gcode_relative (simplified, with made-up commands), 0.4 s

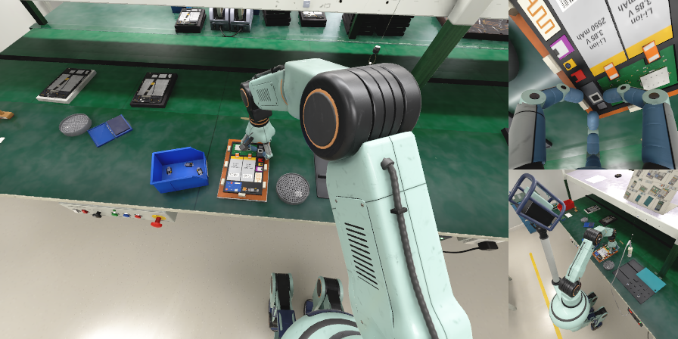R 516 228 24, 0 -8 -100, 86 50 -4, 33, tips 0 -24 133, 21 12 132, -22 12 133. Base. Head 5 58. Camera 50 216 636, 53 5 -85, 9 -100 0

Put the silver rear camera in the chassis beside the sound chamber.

G91 G1 X0.1 Y-2.2 Z-0.2 A0.0 B0.0 C0.0 S33.1
